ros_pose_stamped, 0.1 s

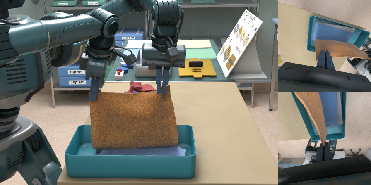R 337 11 209, -27 7 -96, 47 -86 -19, 3. L 496 104 223, -12 9 -99, -88 -48 7, 3. Base. Camera 1017 -852 576, -50 81 -32, 85 52 -3
right_pose: {position: {x: 0.3372, y: 0.0114, z: 0.2088}, orientation: {x: -0.956, y: -0.256, z: 0.124, w: 0.068}}
right_gripper: {position: 0.0026}
left_pose: {position: {x: 0.4961, y: 0.1039, z: 0.2233}, orientation: {x: -0.857, y: 0.510, z: 0.074, w: 0.006}}
left_gripper: {position: 0.0034}
base: {forward: 0.0000, left: 0.0000, turn_left: 0.000}

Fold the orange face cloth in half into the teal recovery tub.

right_pose: {position: {x: 0.3433, y: -0.0015, z: 0.2008}, orientation: {x: -0.956, y: -0.256, z: 0.125, w: 0.069}}
right_gripper: {position: 0.0000}
left_pose: {position: {x: 0.5030, y: 0.0910, z: 0.2163}, orientation: {x: -0.857, y: 0.511, z: 0.063, w: 0.000}}
left_gripper: {position: 0.0058}
base: {forward: -0.0001, left: 0.0002, turn_left: 0.000}
